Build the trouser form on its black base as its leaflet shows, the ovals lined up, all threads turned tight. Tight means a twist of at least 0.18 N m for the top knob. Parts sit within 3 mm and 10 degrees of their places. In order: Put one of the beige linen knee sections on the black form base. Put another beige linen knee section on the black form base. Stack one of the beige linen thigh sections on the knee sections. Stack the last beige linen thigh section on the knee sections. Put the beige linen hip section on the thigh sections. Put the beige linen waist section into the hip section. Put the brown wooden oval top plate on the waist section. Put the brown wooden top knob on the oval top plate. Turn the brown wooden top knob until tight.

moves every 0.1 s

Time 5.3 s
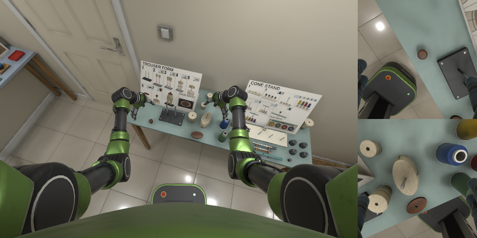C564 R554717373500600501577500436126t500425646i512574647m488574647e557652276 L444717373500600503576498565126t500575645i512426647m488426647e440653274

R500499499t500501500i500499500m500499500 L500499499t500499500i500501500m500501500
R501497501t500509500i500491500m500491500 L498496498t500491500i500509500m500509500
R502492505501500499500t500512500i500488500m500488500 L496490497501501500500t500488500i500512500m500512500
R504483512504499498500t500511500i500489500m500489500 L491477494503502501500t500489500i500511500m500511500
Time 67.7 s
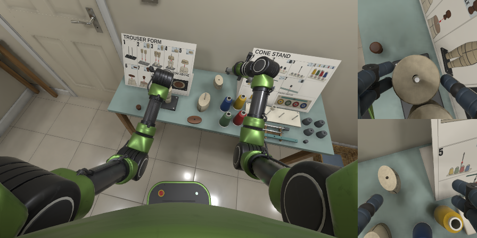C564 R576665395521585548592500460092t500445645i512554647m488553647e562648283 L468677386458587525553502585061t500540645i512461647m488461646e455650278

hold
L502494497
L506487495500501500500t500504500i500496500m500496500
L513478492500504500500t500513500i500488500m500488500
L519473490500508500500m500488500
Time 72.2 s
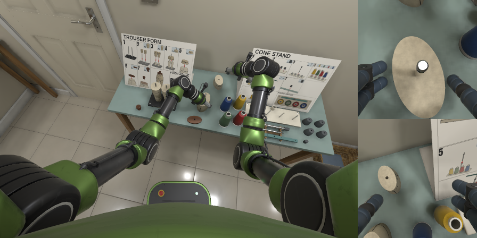C564 R576665395521585548592500460092t500445645i512554647m488553647e562648282 L533699379538584539571501429077t500548645i512453647m488453646e464642291

L503510503t500495500i500505500m500505500
Lt500495500i500505500m500505500
Lt500495500i500505500m500505500
Lt500499500i500505500m500505500
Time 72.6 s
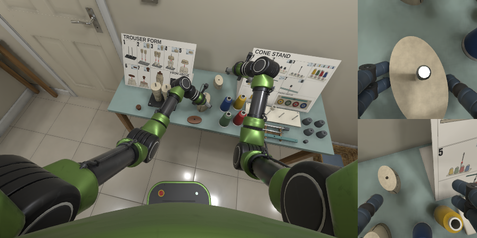C564 R576665395521585548592500460092t500445645i512554647m488553647e562648282 L534701380538584539571501429068t500543645i512458647m488459647e465641292

Li500500499m500505500
Lt500498500i500501500m500501500
Lt500494500i500503500m500503500
Lt500490499i500507500m500505500
Lt500490499m500506500
Lt500490499i500508499m500507499
L499498499i500508499m500508499
L499493499t500491499
L499485499
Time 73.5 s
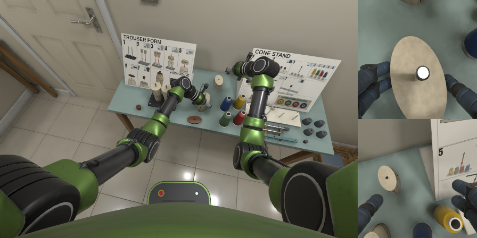C564 R576665395521585548592500460092t500445645i512554647m488553647e562648282 L534701379538584539571501429063t500540645i512459646m488461646e465641292

L496472499500495499500
L493461498500490499500
L487457497500484500500t500491499i500509499m500508499
R499498499 L483459496500480500500
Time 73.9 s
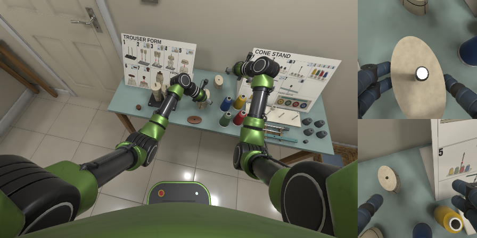C564 R576665395521585548592500460092t500445645i512554647m488553647e562648282 L532691379535584542577500436061t500539645i512460646m488462646e463644288

L479463496500477500500
L477466496500476500500
L476467497500475500500
L476468497501475499500
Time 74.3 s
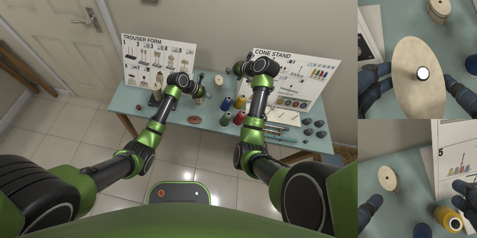C564 R576665395521585548592500460092t500445645i512554647m488553647e562648283 L525680379523584549590501457060t500539645i512461646m488463646e460648282

L476469498501475499500
L475471498501475500500
L474471498500475500500
L474472498500475500500
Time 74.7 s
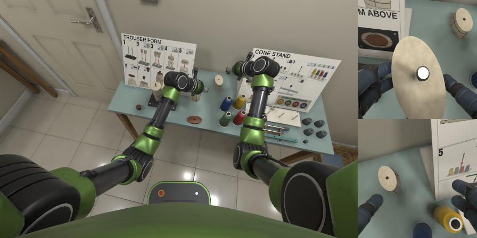C564 R576665395521585548592500460092t500445645i512554647m488553647e562648283 L517671379509584554599500484059t500539645i512461646m488463646e459650277

L473472499500475500500
L473472499501475500500
L472474500501475500500
L471475500500475500500
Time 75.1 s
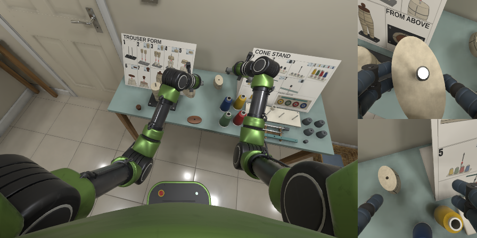C564 R576665395521585548592500460092t500445645i512554647m488553647e562648283 L508662379494584554599500511059t500539645i512461646m488463646e459650276

L471476501500475500500
L470476501500476500500
L469478502500476501500
L467480503500475501500
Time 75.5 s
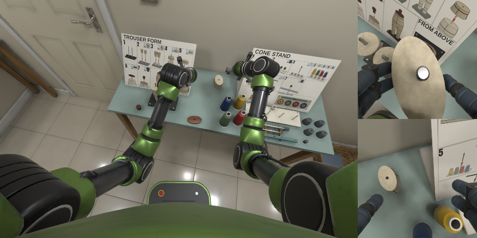C564 R576665395521585548592500460092t500445645i512554647m488553647e562648283 L499655379480584550593500537059t500539645i512461646m488463646e459650277

L466483504501475500500
L465486504501475500500
L465491505501475500500
L465496506500475501500
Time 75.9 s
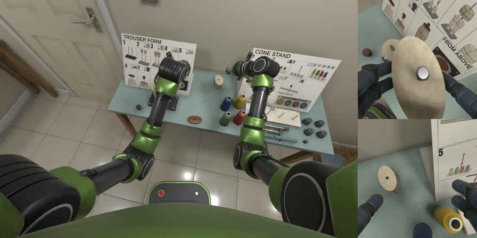C564 R576665395521585548592500460092t500445645i512554647m488553647e562648283 L488651381467584543579500561059t500539645i512461646m488463646e460649279

L465503508500475501500
L468509508500476500500
L475513507500479500500
L483514504500484500500
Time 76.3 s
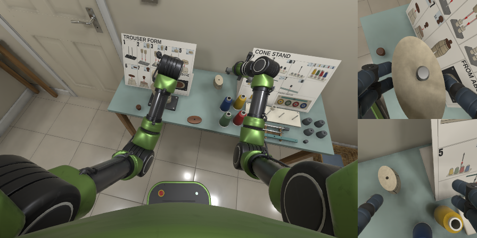C564 R576665395521585548592500460092t500445645i512554647m488553647e562648283 L477653383457584533561500580059t500539645i512461646m488463646e460648282

L491510502501490501500
hold
hold
L499500499500499500500
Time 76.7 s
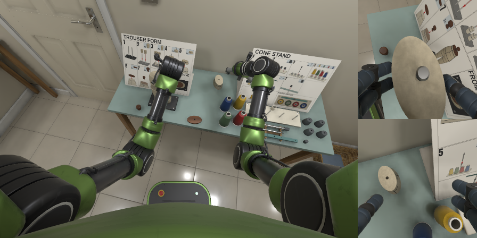C564 R576665395521585548592500460092t500445645i512554647m488553647e562648283 L475656384453583529553500585059t500539645i512461646m488463646e460648282

hold
L499499499
L499499499
L499501499
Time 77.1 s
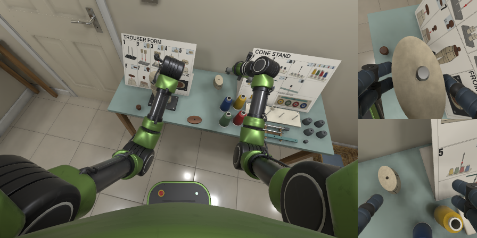C564 R576665395521585548592500460092t500445645i512554647m488553647e562648283 L475656384453584529553500585059t500539645i512461646m488463646e460648282

L498503500499500499500
L498505500
L499506500
L499507499
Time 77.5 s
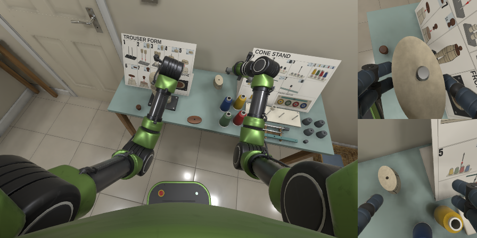C564 R576665395521585548592500460092t500445645i512554647m488553647e562648283 L475658384454584528553501585059t500539645i512461646m488463646e460648282

L499507499
L499507499
L499506499
L500507499
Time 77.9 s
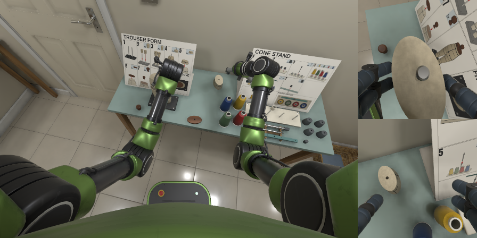C564 R576665395521585548592500460092t500445645i512554647m488553647e562648283 L475660384454584528553501585059t500539645i512461646m488463646e459648281

L500507499
L500507499
L499507499
L499506499
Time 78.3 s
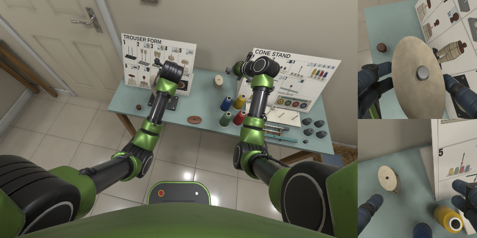C564 R576665395521585548592500460092t500445645i512554647m488553647e562648283 L475663384454584528553501585059t500539645i512461646m488463646e459648281

L499506499t500494500i500506500m500505500
Lt500498500i500502500m500502500
Lt500501500i500499500m500499500
Lt500502500i500498500m500498500
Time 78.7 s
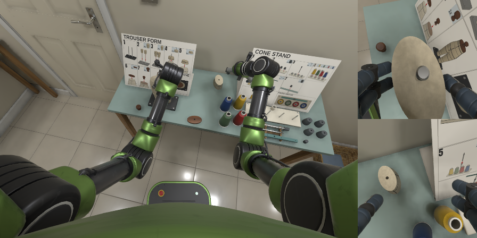C564 R576665395521585548592500460092t500445645i512554647m488553647e562648283 L475664384454584528553501585062t500540645i512460646m488462647e459649280

Lt500503500i500497500m500497500
Lt500504500i500496500m500496500
Lt500509500i500491500m500490500
Li500493500
Li500496500
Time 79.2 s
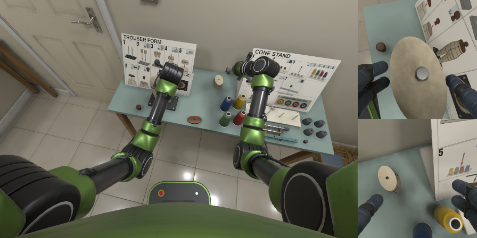C564 R576665395521585548592500460092t500445645i512554647m488553647e562648283 L475664384454584528553501585078t500548645i512452646m488454647e459649280

hold
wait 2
R497502501500501500500 L502495497
R493507505500503500500 L505488494
R485515512500507500500 L510476489
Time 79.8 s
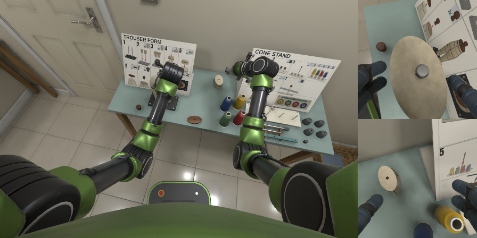C564 R576665396522585548591500459092t500445645i512554647m488553647e562648283 L475663384454584528553501585081t500550645i512451646m488451647e459649280

R478522519501511499500 L511467482500502500500
R470527526501516499500 L503463471499505500500
R465531529501519499500 L490464460499508500500
R462534531502521499500 L473472453499510499500
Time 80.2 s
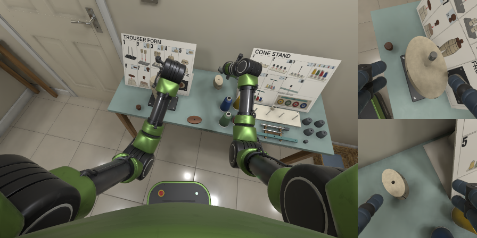C564 R568674403529585544584499446092t500445645i512554647m488553647e557647286 L477653376455584530557501582081t500550645i512451646m488451647e459649278

R462535532502521499500 L460480451499511499500
R467536530502520499500 L449489454499512499500
R474534528502518499500 L443495457499512500500
R484529521502514499500 L439500462499512500500
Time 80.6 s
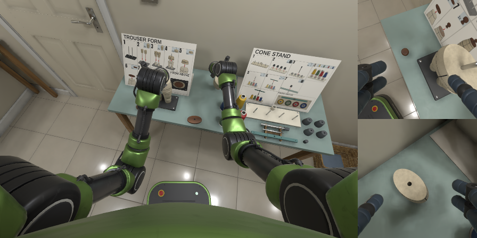C564 R558686413539584537570499428092t500445645i512554647m488553647e552643293 L464648362461585535567501574081t500550645i512451646m488451647e451654266

R492522513502510500500 L437503466499512500500
R497513506 L436505470499512500500
R499506502501503500500 L435506474499513500500
L434508478499513500500
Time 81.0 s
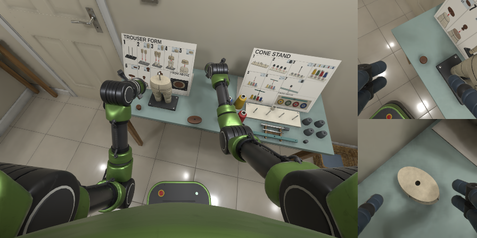C564 R556691416542584534563500422092t500445645i512554647m488553647e550640297 L443649353466586539577501564081t500550645i512451646m488451647e444657253

L433509481499513499500
L432508483500512499500
L432508484500512499500
L435506483500512500500
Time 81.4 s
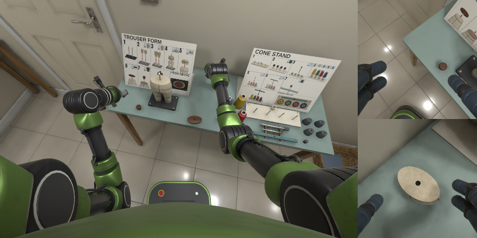C564 R556692417543584534563500422092t500445645i512554647m488553647e550640298 L422652347473586543585500553081t500550645i512451646m488451647e442657249

L441503483499511500500
L454501485499508500500
L468499488499506500500
L482499492
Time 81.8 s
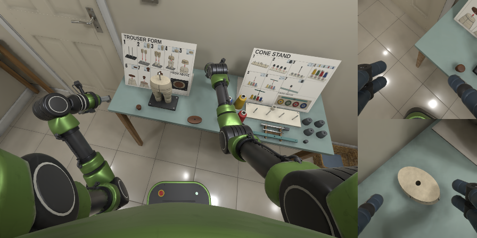C564 R556692417543584534563500422092t500445645i512554647m488553647e550640298 L406653343478587545590500543081t500550645i512451646m488451647e439657251

hold
hold
hold
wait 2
R501499499
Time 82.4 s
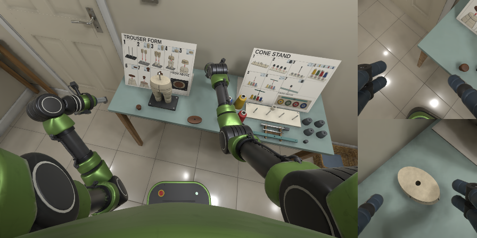C564 R556692417543584534563500422092t500445645i512554647m488553647e550640297 L404653342479587545591501542081t500550645i512451646m488451647e438657252

R502499499 L501499499
L502499499
hold
hold
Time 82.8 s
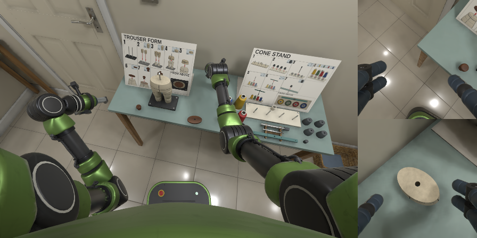C564 R557692417543584534563500422092t500445645i512554647m488553647e550640297 L404653342479587545591501542081t500550645i512451646m488451647e438657252

hold
R502504501
R504509502
R507517504500500501500
R509522506t500502500
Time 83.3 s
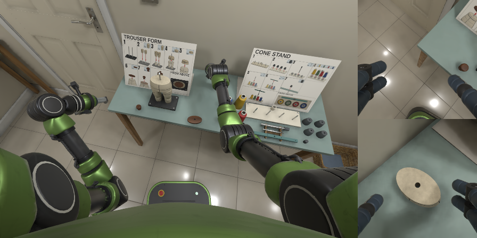C564 R558694417543584534563500422092t500445645i512554647m488553647e550640299 L404653342479587545591501542081t500550645i512451646m488451647e438657252

R510524506t500505500i500497500m500497500
R510524506
R508520505t500506500i500495500m500495500
R507516504t500506500i500495500m500495500
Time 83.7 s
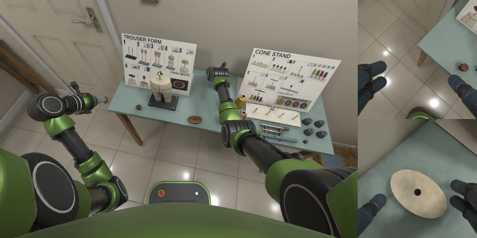C564 R560702420542584534563500422084t500450645i512551647m488550647e551637302 L404653342479587545591501542081t500550645i512451646m488451647e438657252

R505510502t500506500i500495500m500495500
Rt500506500i500495500m500495500
Rt500506500i500495500m500495500
Rt500506500i500495500m500500501
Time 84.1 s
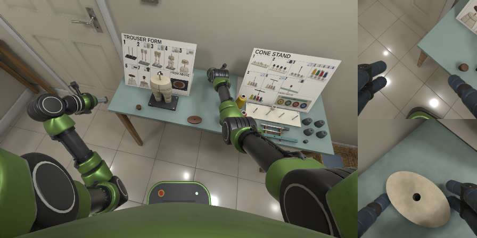C564 R562704421542584534563500422071t500457645i512544647m488546646e552635304 L404653342479587545591501542081t500550645i512451646m488451647e438657252

Rt500500501i500495500
Rt500499500i500495500
Ri500495500m500501500
Ri500495500
Ri500495500
Ri500495500
Ri500499500
Rt500504500i500498500m500498500
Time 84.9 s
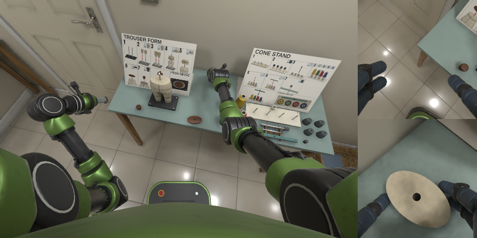C564 R562705421542584534563500422068t500457645i512536647m488548647e552635304 L404653342479587545591501542081t500550645i512451646m488451647e438657252

Rt500508500i500496500m500495500
Rt500510500i500493499m500493500
hold
Rt500509499i500491499m500493500
Rt500509499
Rt500509499i500491499
Rt500509499m500493500
R500498499
R500492499
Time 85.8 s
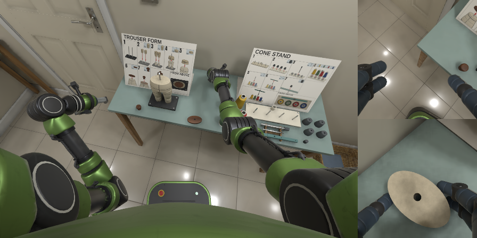C564 R562705420542584534563500422062t500460645i512534647m488545647e552635304 L404653342479587545591501542081t500550645i512451646m488451647e438657252

R500484499
R498468496500497500500
R495454491500494500500
R489443484500488500500t500510499i500492499m500493499
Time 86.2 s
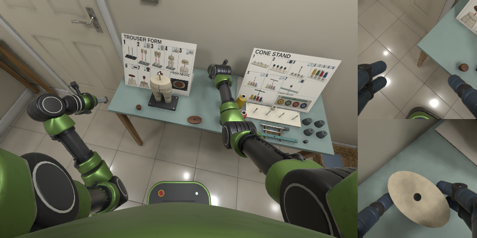C564 R561695419541584536566500425062t500461645i512533647m488545647e552638301 L404653342479587545591501542081t500550645i512451646m488451647e438657252

R482439476500483500500
R474440471500479500500
R467442468500477500500
R460446468500476500500
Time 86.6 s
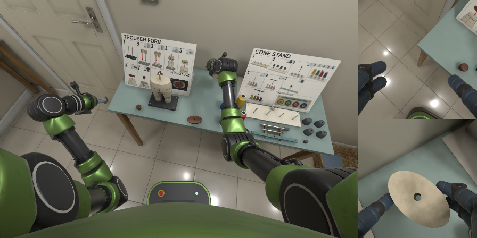C564 R552676411532584544581500441061t500461645i512533647m488544647e552644292 L404653342479587545591501542081t500550645i512451646m488451647e438657252

R456448469500475500500 L500500499
R453451471500475500500
R450453472499475500500
R447455474499475500500
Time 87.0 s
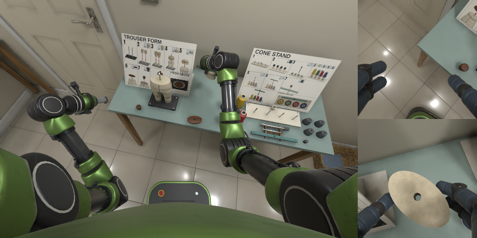C564 R537661402519584551594500465061t500461645i512533647m488544647e550646288 L404653342479587545591501542081t500550645i512451646m488451647e438657252

R445456475499474500500
R443458477500474500500
R442459478500474500500
R440462479500475500500
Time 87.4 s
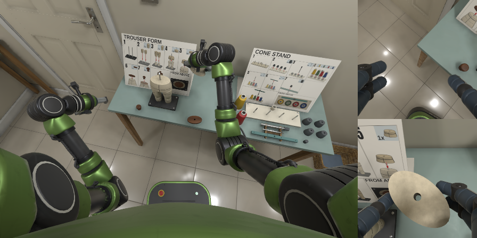C564 R519648395505584554600499492061t500461645i512533647m488544647e547645289 L404654342479587545591501542081t500550645i512451646m488451647e438657252

R438463480499475500500
R437465482499474500500
R436468483499474500500
R435472484500474501500
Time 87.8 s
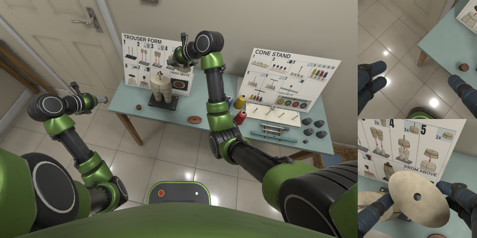C564 R498637390490584553598499520060t500461645i512533647m488544647e540641295 L404654342479587545591501542081t500550645i512451646m488451647e438657252

R434478484500475501500
R439488485500477501500
R447500486500479500500
R463509490500484500500
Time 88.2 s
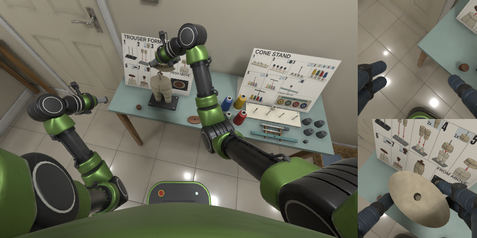C564 R479634385477584549590499543060t500461645i512533647m488544647e533637299 L404654342479587545591501542081t500550645i512451646m488451647e438657252

R479514494500488501500
R491512496500493501500
hold
hold
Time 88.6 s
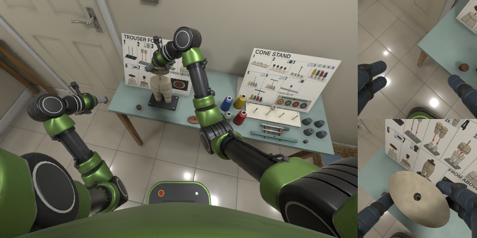C564 R475638384473584547586500550060t500461645i512533647m488544647e532637298 L404654342479587545591501542081t500550645i512451646m488451647e438657252

hold
hold
R501501499500499500500
R501504499500498500500
R501507499
